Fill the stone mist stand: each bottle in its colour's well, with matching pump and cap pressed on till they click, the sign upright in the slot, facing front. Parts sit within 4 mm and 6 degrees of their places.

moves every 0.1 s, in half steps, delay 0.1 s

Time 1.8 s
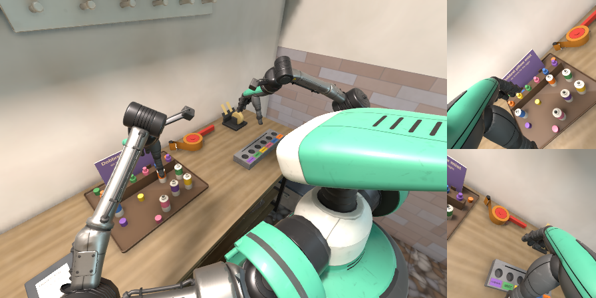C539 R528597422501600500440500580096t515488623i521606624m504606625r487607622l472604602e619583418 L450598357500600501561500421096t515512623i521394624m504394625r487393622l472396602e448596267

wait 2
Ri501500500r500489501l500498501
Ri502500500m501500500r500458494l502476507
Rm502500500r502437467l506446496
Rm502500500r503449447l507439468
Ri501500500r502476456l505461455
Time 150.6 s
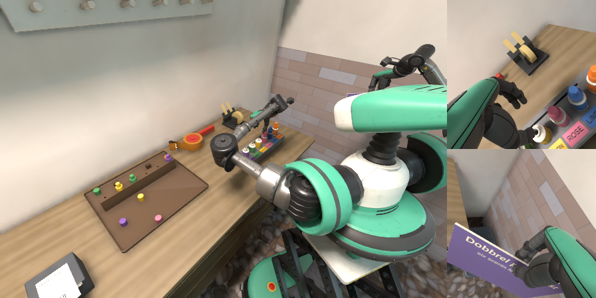C539 R671594463500600500500500600000t515539624i524552626m506553625r490543556l478542551e724600401 L542639464503600505560502420041t515481624i524425625m506425625r490460563l479461558e500611381

L407486446498486501500r500500502
L405488447498484501500r500500502l500500501e452492430
L405490449496486501500r500500502e458490430
L405492449496486501500e464494430
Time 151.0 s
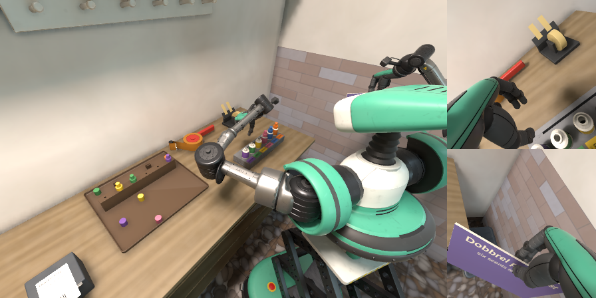C539 R671594463500600500500500600000t515539624i524552626m506553625r490543556l478542551e724600401 L524637454502600504567502426041t515481624i524425625m506425625r490460565l479461559e489610366

L407494448498486501500e468496427
L405496447498486501500e471496423
L405494447498486501500
L405494449498486501500
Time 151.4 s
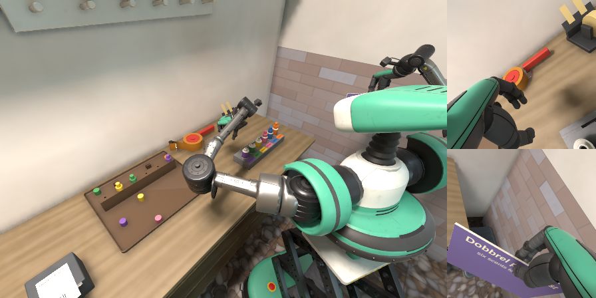C539 R671594463500600500500500600000t515539624i524552626m506553625r490543556l478542551e724600402 L503636443502600504574501433041t515481624i524425625m506425625r490460566l479461560e483609350

L405498449498486501500
L405498447498486501500
L405498447498486501500
L405498449498486501500
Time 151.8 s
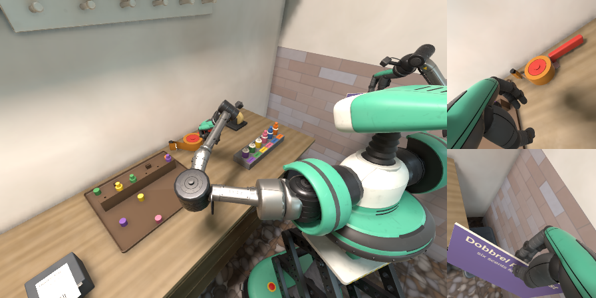C539 R671594463500600500500500600000t515539624i524552626m506553625r490543556l478542551e724600402 L483636432502600503581500441041t515481624i524425625m506425625r490460566l479461560e481609335

L405498449498484501500
L405500449498484501500
L407502446498486501500
L407502446499486503500
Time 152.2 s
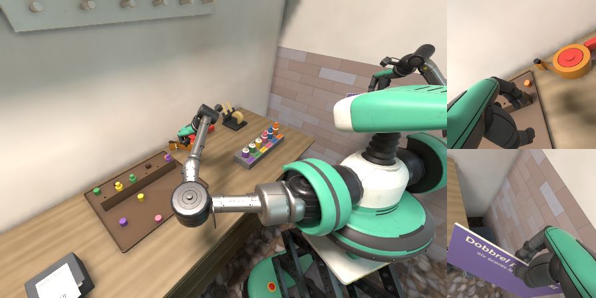C539 R671594463500600500500500600000t515539624i524552626m506553625r490543556l478542551e724600402 L463636421501600502587500450041t515481624i524425625m506425625r490460566l479461560e481608324

L405500447501486502500
L405502449500486500500
L405502449498486501500
L405504449499486503500
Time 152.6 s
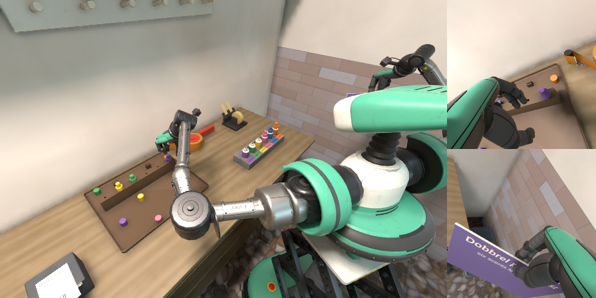C539 R671594463500600500500500600000t515539624i524552626m506553625r490543556l478542551e724600402 L442636410501600501591500459041t515481624i524425625m506425625r490460566l479461560e482607317

L405506447499486503500
L405506447499486503500
L405506447498484501500
L407510448500484500500
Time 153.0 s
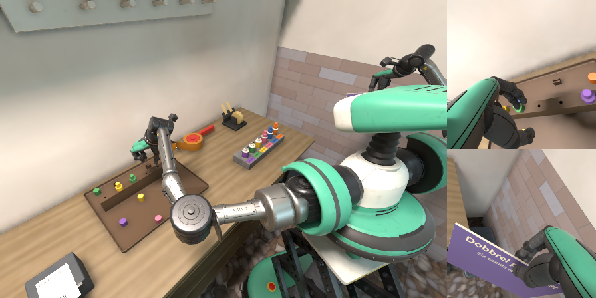C539 R671594463500600500500500600000t515539624i524552626m506553625r490543556l478542551e724600402 L422638398501600500595499469041t515481624i524425625m506425625r490460566l479461560e483606315

L408514450501486502500
L408520450499488503500
L409526452499492503500
L426534458499494503500
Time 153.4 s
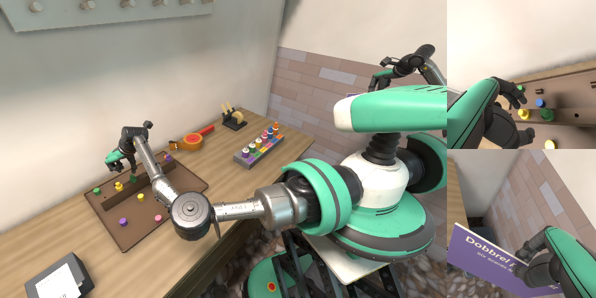C539 R671594463500600500500500600000t515539624i524552626m506553625r490543556l478542551e724600402 L402642388501600500597499478041t515481624i524425625m506425625r490460566l479461560e482608319

L453544474
L477538489501500502500e497498503
L492518496
hold
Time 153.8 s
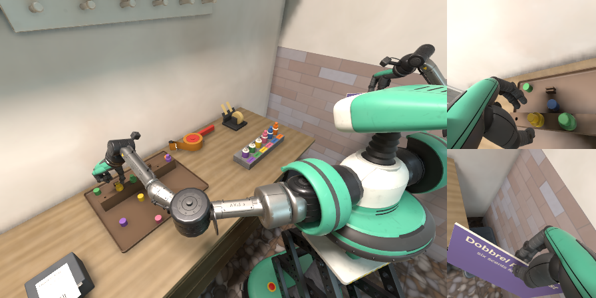C539 R671594463500600500500500600000t515539624i524552626m506553625r490543556l478542551e724600401 L395649384500600500598500479041t515481624i524425625m506425625r490460566l479461560e482608321

hold
L501500502
hold
L501500502
L501500504
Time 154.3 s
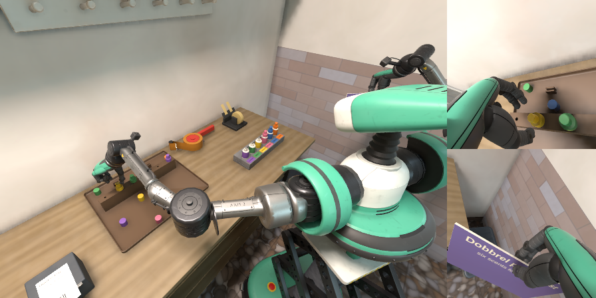C539 R671594463500600500500500600000t515539624i524552626m506553625r490543556l478542551e724600401 L395649384500600500598500479041t515481624i524425625m506425625r490460566l479461560e482608321

hold
hold
hold
L500510500i500501500m500501500
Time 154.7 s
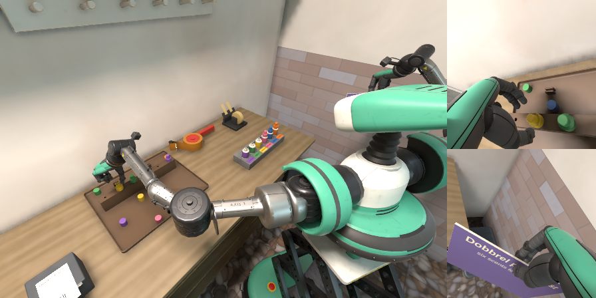C539 R671594463500600500500500600000t515539624i524552626m506553625r490543556l478542551e724600401 L395649384500600500598500479041t515481624i524425625m506425625r490460566l479461560e482608321

L501520497t501494499i500502500m500503499l500500499
L501524497t500498500m500502500l501500500
Rt504519492i498490495 L502524499t500498500l501500500
L501530502t500493499i499504499m500504499r500500498l500500499
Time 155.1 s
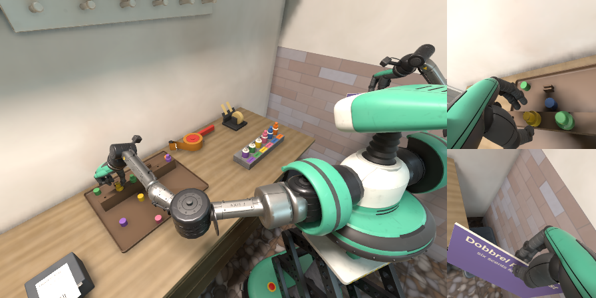C539 R671594463500600500500500600000t515539624i524552626m506553625r490543556l478542551e724600401 L396654384500600500598500479037t515479624i524427625m506427625r490460566l479461559e482609320

L500532500t500497500i500504500m500504500r500499500l499500500
L500522500t500497500m500504500r500500501
Lt500499501i500503501m500503501r500500501l500500501
Li500504500m500504500
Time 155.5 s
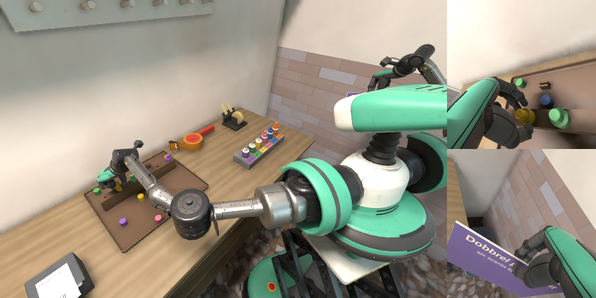C539 R671594463500600500500500600000t516539624i525552625m506553625r490543556l478542551e724600401 L395659384500600500598500479028t515474624i524431625m506432625r490460566l478461559e482609320

Lt500497500i500504500m500505500
Lt500496500i500505500m500505500
Lt500496500i500504500m500505500
Lt500501500i500502500m501500500
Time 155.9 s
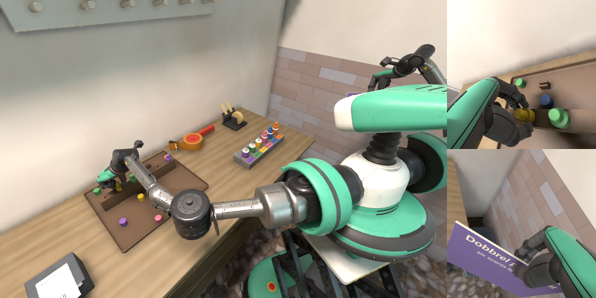C539 R671594463500600500500500600000t516539624i525552625m506553625r490543556l478542551e724600401 L395659384500600500598500479022t515472624i524435626m506437626r490460566l478461560e482609320

Lt500492498i499503499m500503498r500500499l501500499
Lt501483495i499507498m500507497r500500497l501500497
Lt502477493i499510497m499510496
Lr500500497l501500497
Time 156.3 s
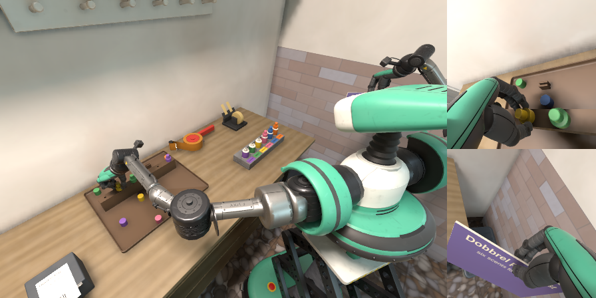C539 R671594463500600500500500600000t516539624i525552625m506553625r490543556l478542551e724600401 L395659384500600500598500479019t515470624i524436625m506437625r490460564l479461557e482609320

Lt502479493i498512496m499511496r500500497l501500497
L499500498r500500497
Lr500500497l500500498
L501500497r500500497l500500498
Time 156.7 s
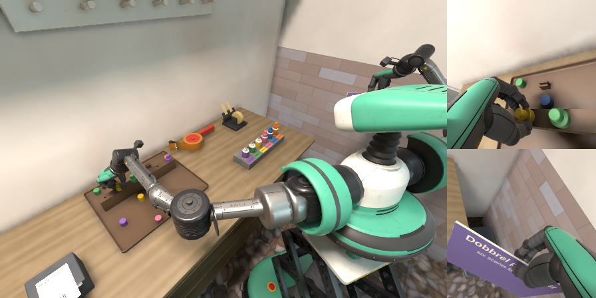C539 R671594463500600500500500600000t516539624i525552625m506553625r490543556l478542551e724600401 L395659384500600500598500479018t515470624i524436625m505438625r491460560l479461554e482609320

hold
hold
Lr499499498l500499499
L500486500
L500462500
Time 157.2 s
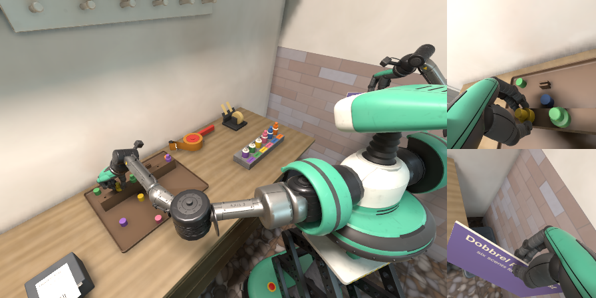C539 R671594463500600500500500600000t516539624i525552625m506553625r490543556l478542551e724600401 L396659384500600500598500479018t515470624i524436625m505438625r490460558l479460552e482609320

L500438500r500498499l500499499
L500426500
L510420505
L529416515
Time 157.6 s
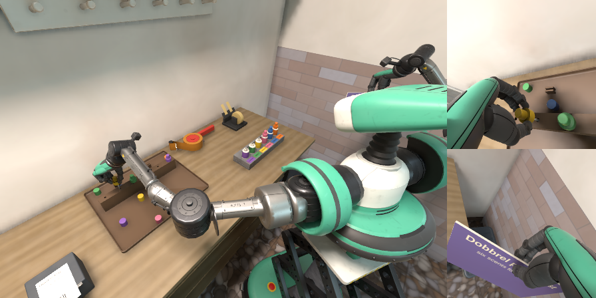C539 R671594463500600500500500600000t516539624i525552625m506553625r490543556l478542551e724600401 L396645384500600500598500479018t515470624i524436625m505438625r490458556l478459551e482607321

L551422529500504500500
L573438538500510500500
L588456545500516500500
L595468547501516497500
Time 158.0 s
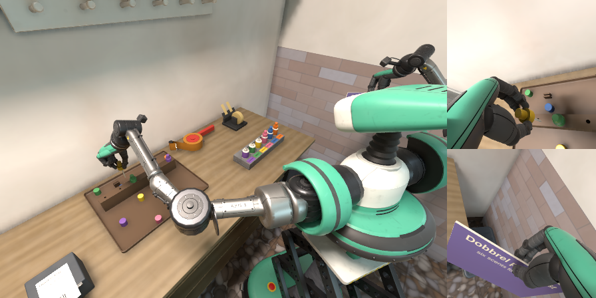C539 R671594463501600500500500600000t516539624i525552625m506553625r490543556l478542551e724600401 L408631391499600500597501474018t515470624i524436625m505438625r490458556l478459551e482606318

L597476551501516497500
L597482552501516497500
L599486552501516497500
L601488551501516497500
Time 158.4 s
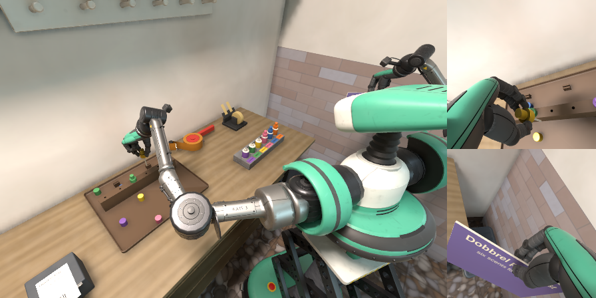C539 R671594463501600500500500600000t516539624i525552625m506553625r490543556l478542551e724600401 L429625401499600501593501463018t515470624i524436625m505438625r490458556l478459551e483605316

L601490551501518497500
L599494552501518497500
L599494552501516497500
L599496552499516498500e494498532
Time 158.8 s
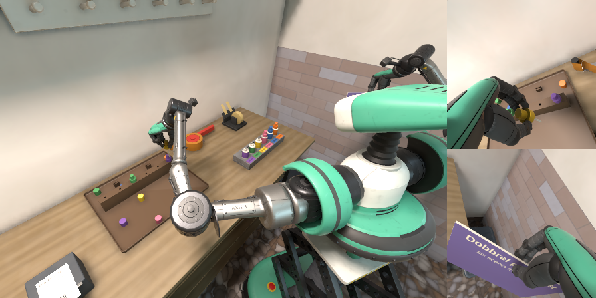C539 R671594463500600500500500600000t516539624i525552625m506553625r490543556l478542551e724600401 L450623412500600502588501452018t515470624i524436625m505438625r490458556l478459551e482606320

L599496552499516498500e493496534
L599496552502516499500
L598498550501514497500
L597498552501516497500
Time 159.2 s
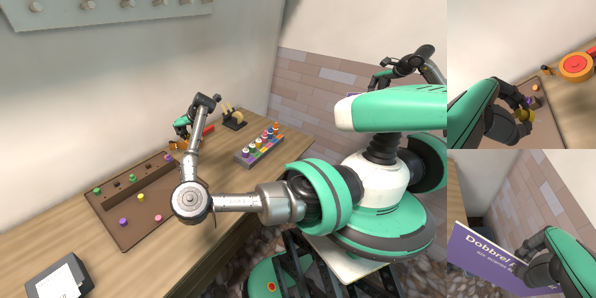C539 R671594463500600500500500600000t516539624i525552625m506553625r490543556l478542551e724600401 L474622424501600503581501441018t515470624i524436625m505438625r490458556l478459551e481605329

L599500552501516497500
L598500550502516499500
L598500550502516499500e506498566
L598502550502514499500e511492566
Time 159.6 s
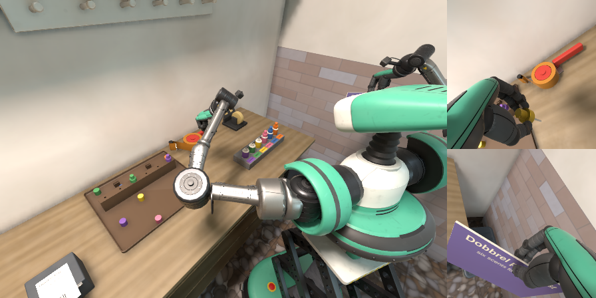C539 R671594463501600500500500600000t516539624i525552625m506553625r490543556l478542551e724600402 L492622434501600503574501433018t515470624i524436625m505438625r490458556l478459551e482606343

L597502551502514499500
L599502552502516499500
Rt505519492m499491495 L598510550499516498500
L597508551501516497500
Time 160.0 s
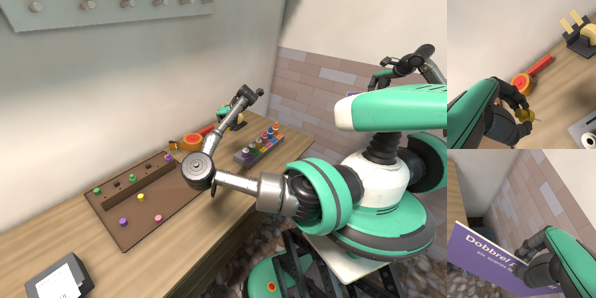C539 R671594463500600500500500600000t516539624i525552625m506553625r490543556l478542551e724600401 L514623445502600504566502425018t515470624i524436625m505438625r490458556l478459551e486605359

L597510551502516499500e534498573
L598512550502516499500e537496569
L596518549502514499500e541500568
L593526547502510499500e544506563
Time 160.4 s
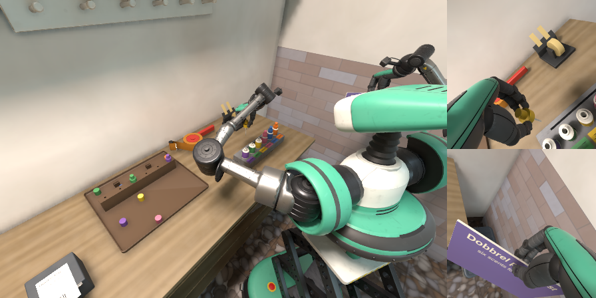C539 R671594463501600500500500600000t516539624i525552625m505553625r490543556l478542551e724600401 L534626456503600504557501418018t515470624i524436625m505438625r490458556l478459551e494605374

L575538539502506499500
L549546525
L522542509
L505522502
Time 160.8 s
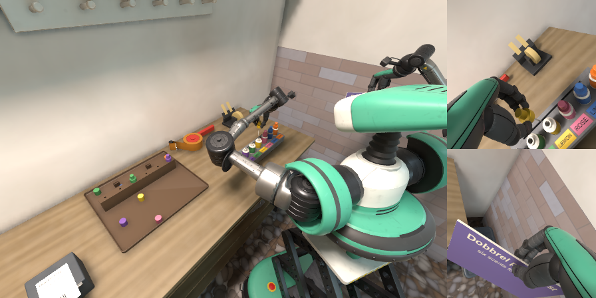C539 R671594463500600500500500600000t516539624i525552625m505553625r490543556l478542551e724600401 L548634463503600504554502416018t515470624i524436625m505438625r490458556l478459551e501608382

L500504500
hold
Rt503519492i496489495m500492496
hold
hold
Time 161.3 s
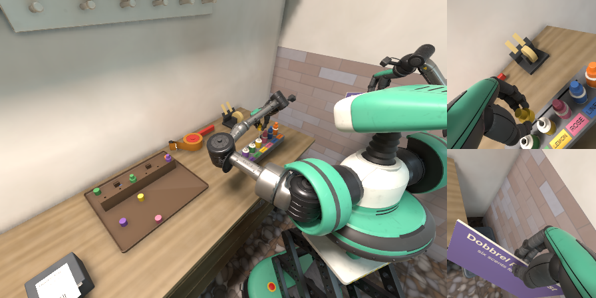C539 R671594463500600500500500600000t516539624i524552625m505553625r490543556l478542551e724600401 L549636463503600504554502416018t515470624i524436625m505438625r490458556l478459551e501609382

L500500500496500501500
L502504499494500500500
L504512499494500500500
L502522499
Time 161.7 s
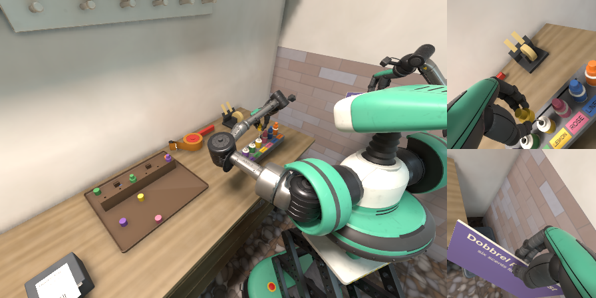C539 R671594463500600500500500600000t516539624i524552625m505553625r490543556l478542551e724600401 L549637463503600501554499416018t515470624i524436625m505438625r490458556l478459551e501609383

L502538499498500501500
L501552497
L501552497
L500542500e496512495
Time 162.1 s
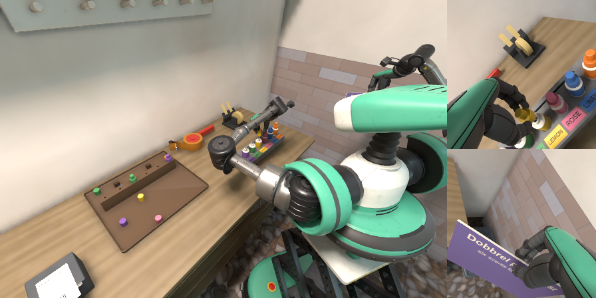C539 R671594463500600500500500600000t516539624i524552625m505553625r490543556l478542551e724600401 L549647463503600500554499416018t515470624i524436625m505438625r490458556l478459551e501613382

L500522500
hold
hold
hold
L500502500
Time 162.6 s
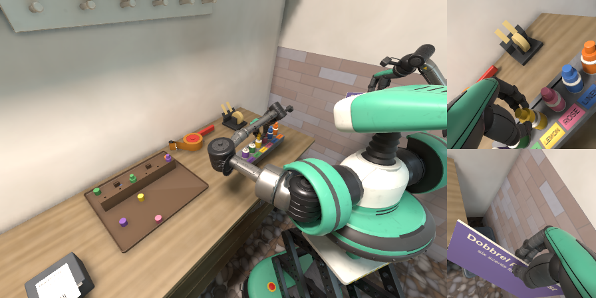C539 R671594463500600500500500600000t516539624i524552625m505553625r490543556l478542551e724600401 L549650463503600500555499416018t515470624i524436625m505438625r490458556l478459551e501614382

L500504500
L498504501
L498504501
L497504499
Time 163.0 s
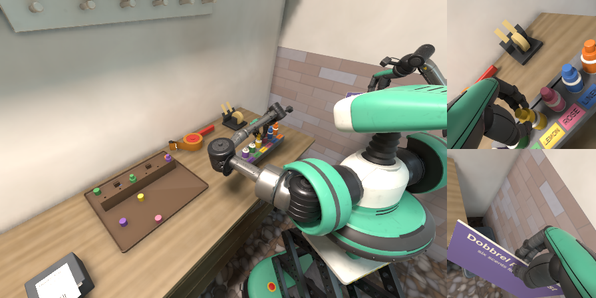C539 R671594463500600500500500600000t516539624i524552625m505553625r490543556l478542551e724600402 L549651463503600500555499416018t515470624i524436625m505438625r490458556l478459551e501614382

L497504499
L498504501
L498504501
hold
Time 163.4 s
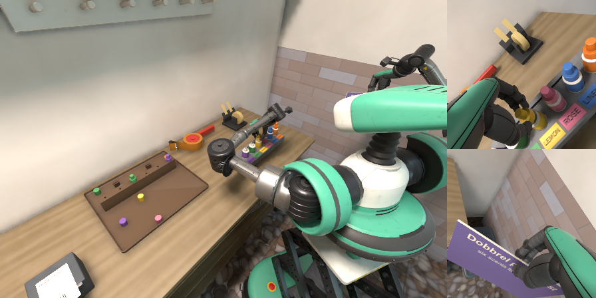C539 R671594463500600500500500600000t516539624i524552625m505553625r490543556l478542551e724600401 L549652463503600500555499416018t515470624i524436625m505438625r490458556l478459551e501615381

hold
L500500500
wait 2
L501506497
Rt502519493m500491496 L501514497
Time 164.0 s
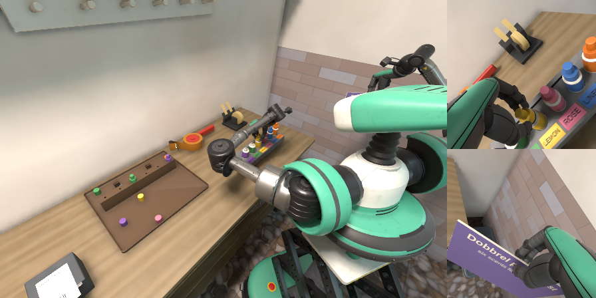C539 R671594463500600500500500600000t516539624i524552625m505553625r490543556l478542551e724600401 L549652463503600500555499416018t515470624i524436625m505438625r490458556l478459551e501615381

L500516500
L500520500
hold
L499518498
